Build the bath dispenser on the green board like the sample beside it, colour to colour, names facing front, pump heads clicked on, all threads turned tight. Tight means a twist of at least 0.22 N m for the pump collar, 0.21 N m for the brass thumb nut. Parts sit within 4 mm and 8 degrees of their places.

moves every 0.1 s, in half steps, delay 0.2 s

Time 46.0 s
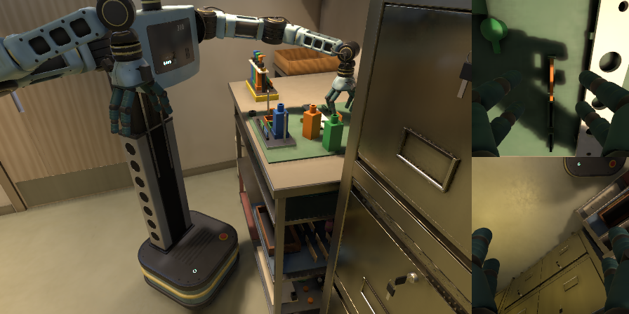C531 R441567406500600500553500585112t519434631i519566631m481566631r481434631e368536397 L598620530500600500401500486054t519535631i519464631m481465631r481535631e532548566

Lt500487500i500512500m500512500r500488500
Lt500494500i500511500m500511500r500489500
Lt500494500i500505500m500505500r500495500
Li500505500m500505500r500495500
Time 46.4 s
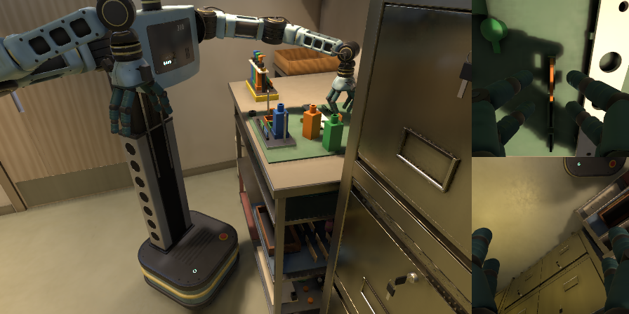C531 R440567406500600500553500585112t519434631i519566631m481566631r481434631e368536397 L598620530500600500401500486029t519522631i519477631m481477631r481523631e532548566

Lt500493498i500507498m500507498r500493498
Lt500498500i500501500m500501500r500499500
Li500501500m500501500r500499500
Lt500502501m500498501
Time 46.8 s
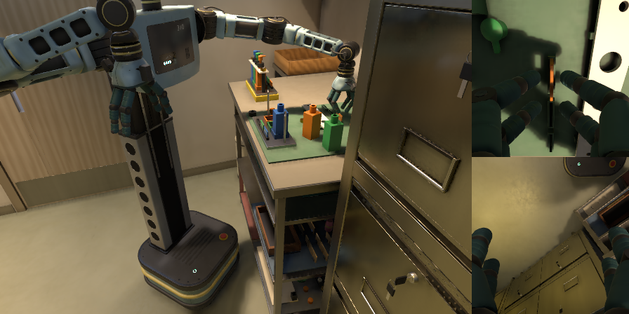C531 R441567406500600500553500585112t519434631i519566631m481566631r481434631e368536397 L598620530500600500401500486016t519516631i519484630m481484631r481516630e532548566

Lt500501500r500501501
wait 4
L499502501
L499514501
L496528501
L496538501
L496540501
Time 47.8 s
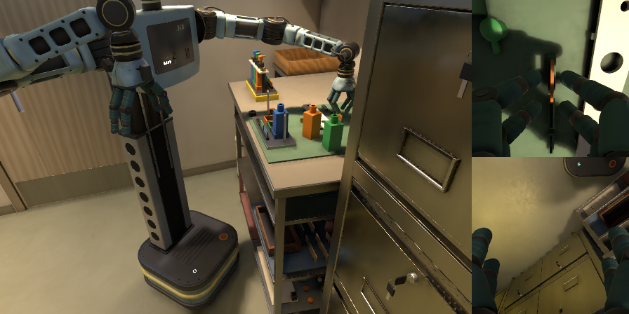C531 R440567406500600500553500585112t519434631i519566631m481566631r481434631e368536397 L598621530500600500401500486017t519517631i519483631m481483631r481517631e532548566

L497528503
L497516500
L499504501
hold
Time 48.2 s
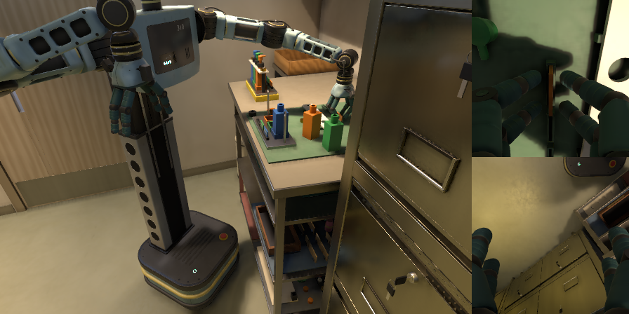C531 R441567406500600500553500585112t519434631i519566631m481566631r481434631e368536397 L598628530500600500401500486017t519517631i519483631m481483631r481517631e532551564

hold
Lt500495500i500504500m500505500r500494500
hold
Lt500495500i500504500m500506500r500494500
Lt500495500i500504500m500506500r500494500
Lt500495500i500504500m500506500r500494500
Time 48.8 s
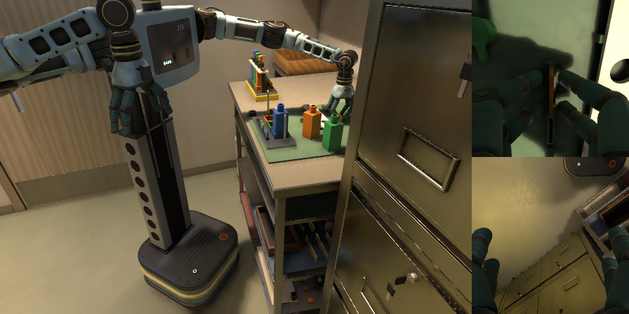C531 R441567406500600500553500585112t519434631i519566631m481566631r481434631e368536397 L598628530500600500401500486012t519514631i519486631m481486631r481514631e532552564

Lt500495500i500504500m500506500r500494500
Lt500495500i500504501m500506500r500495500
Lt500500499i500504500m500501499r500499499
Lt500494497i500508497m500510495r500490495
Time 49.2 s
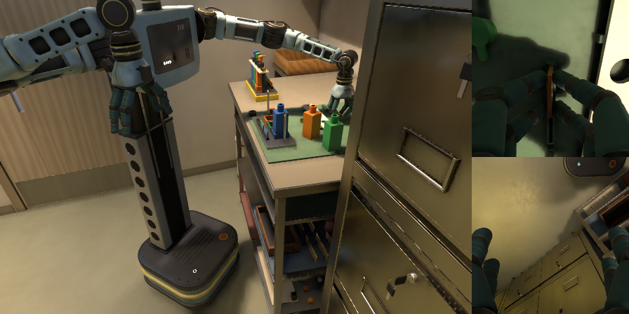C531 R440567406500600500553500585112t519434631i519566631m481566631r481434631e368536397 L598628530500600500401500486002t519508632i519490631m481491632r481508632e532552564

Lt500483491i500524486m500527484r500473484
Lt500473483i500536473m500539471r500461470
Lt500471480i500539467m500541465r500458464
Li500538468r500459465
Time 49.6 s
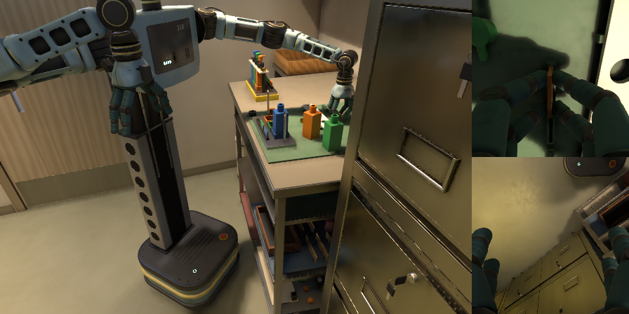C531 R441567406500600500553500585112t519434631i519566631m481566631r481434631e368536397 L598628530500600500401500486000t519507631i519492631m481492631r481507631e532552563

L499494501t500473481
L499490501
L499474501t500473482
L499460501
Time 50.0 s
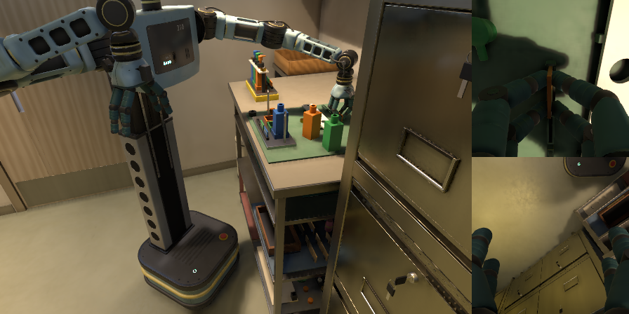C531 R440567406500600500553500585112t519434631i519566631m481566631r481434631e368536397 L598628530500600500401500486000t519506630i519493630m481493631r481506631e532552564

L499444501
L496438501
L497444500
L496458501499500501500
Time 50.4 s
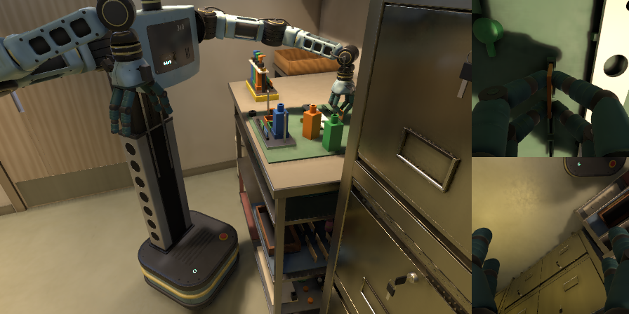C531 R441567406500600500553500585112t519434631i519566631m481566631r481434631e368536397 L598623530500600500401500486000t519506630i519493630m481493631r481506631e532549566

L499476501
hold
hold
hold
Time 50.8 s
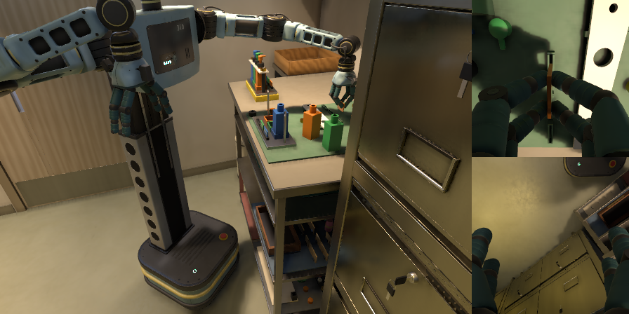C531 R440567406500600500553500585112t519434631i519566631m481566631r481434631e368536397 L598615530500600500401500486000t519506630i519493630m481493631r481506631e532546568

hold
R499490501e501490499 L497488500e500486497
R499474501e501474499 L499472501e500470497
R499454501e504458499 L499452501e501454499
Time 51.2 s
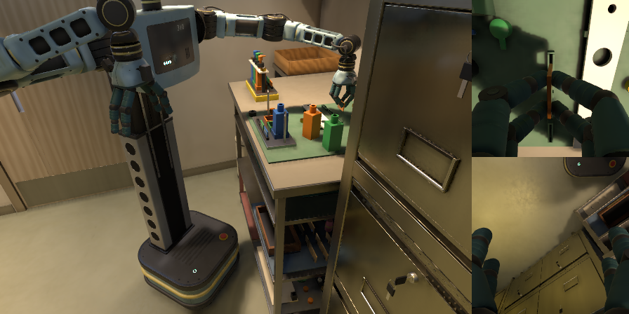C531 R441567406500600500553500585112t519434631i519566631m481566631r481434631e368536397 L598615530500600500401500486000t519506630i519493630m481493631r481506631e532546568

R497440500e506452497 L497442503e500450500
R496446501e506454497 L496446501e500452500
R497452503e506458497 L496452501e500458497
R499458501e503458497 L499458501e500460497
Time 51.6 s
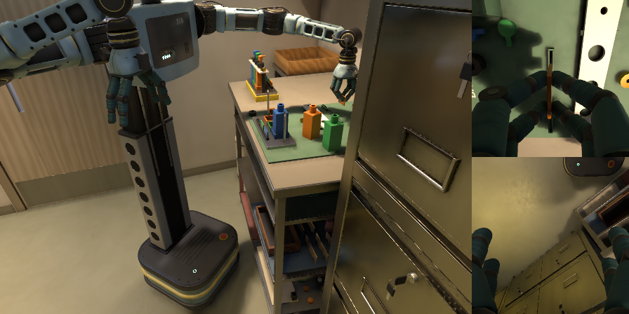C531 R441560406500600500553500585112t519434631i519566631m481566631r481434631e368530397 L598607530500600500401500486000t519506630i519493630m481493631r481506631e533540568

R499460501e503460497 L499460501e500460494
R499464501e501460499 L499464501t500474483i500538467e500462494
R499474501e499464501 L499474501e500466492
Le498482493
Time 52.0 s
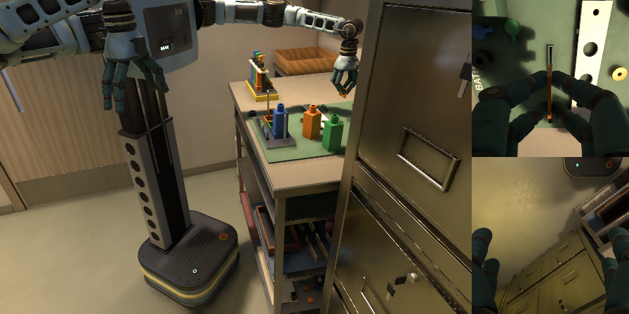C531 R441553406500600500553500585112t519434631i519566631m481566631r481434631e369523397 L598600530500600500401500486000t519506630i519493630m481493631r481506631e533533568

hold
hold
hold
hold
